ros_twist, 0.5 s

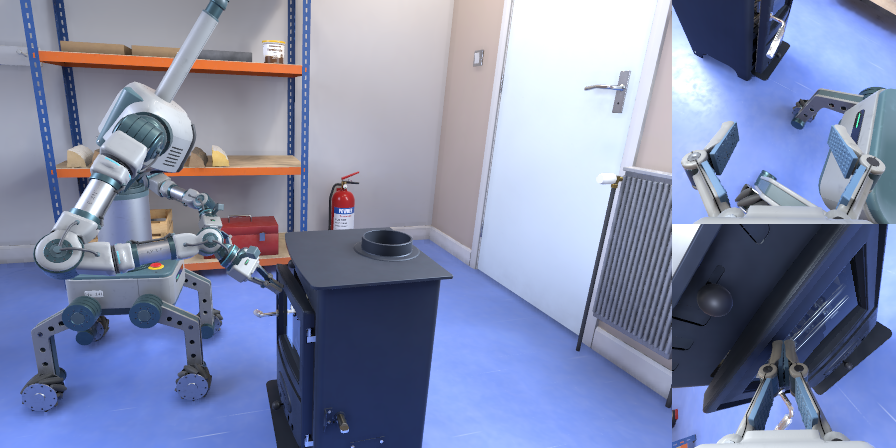R 486 -359 451, 80 -4 -60, -43 -74 -52, 0. L 279 92 409, 27 -77 -57, -86 -46 22, 96. Base. Camera 464 -1422 946, 16 95 -28, 99 -15 3

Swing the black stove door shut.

right_twist: {linear: {x: 0.015, y: 0.002, z: 0.001}, angular: {x: 0.00, y: 0.00, z: 0.00}}
right_gripper: {position: 0.000}
left_twist: {linear: {x: 0.000, y: 0.000, z: 0.000}, angular: {x: 0.00, y: 0.00, z: 0.00}}
left_gripper: {position: 0.096}
cmd_vel: {linear: {x: 0.000, y: 0.000}, angular: {z: 0.000}}
